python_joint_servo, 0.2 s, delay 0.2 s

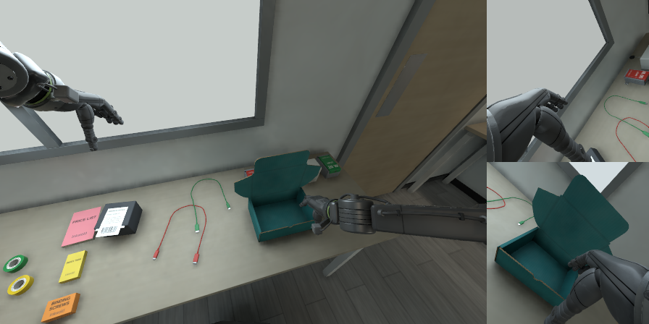R joints 91 63 -123 129 28 -50 79, 434 -202 175, 0 0 -100, 97 25 0, 81, tips 13 -10 103, 18 89 104, 3 90 105, -11 90 102, -24 88 86. L joints 153 75 -132 118 88 -73 42, 466 326 472, 0 0 -100, -100 0 0, 81, tips 13 10 103, 18 -89 104, 3 -90 105, -11 -90 102, -24 -88 86. Torso joints 790. Base. Head 2 44. Camera 135 3 713, 71 2 -70, 3 -100 0
right.servo_j([1.585, 1.102, -2.154, 2.250, 0.486, -0.875, 1.373])
right.gripper.move(0.081)
right.move_thumb(0.013, -0.010, 0.103)
right.move_index(0.018, 0.089, 0.104)
right.move_middle(0.003, 0.090, 0.105)
right.move_ring(-0.011, 0.090, 0.102)
right.move_little(-0.024, 0.088, 0.086)
left.servo_j([2.677, 1.305, -2.296, 2.068, 1.542, -1.269, 0.725])
left.gripper.move(0.081)
left.move_thumb(0.013, 0.010, 0.103)
left.move_index(0.018, -0.089, 0.104)
left.move_middle(0.003, -0.090, 0.105)
left.move_ring(-0.011, -0.090, 0.102)
left.move_little(-0.024, -0.088, 0.086)
torso.move(0.790)
base.move(0.000, 0.000, 0.000)
head.move(0.034, 0.775)

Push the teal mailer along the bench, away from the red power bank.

right.servo_j([1.417, 1.035, -2.146, 2.113, 0.302, -0.796, 1.471])
left.servo_j([2.678, 1.306, -2.296, 2.069, 1.542, -1.270, 0.725])
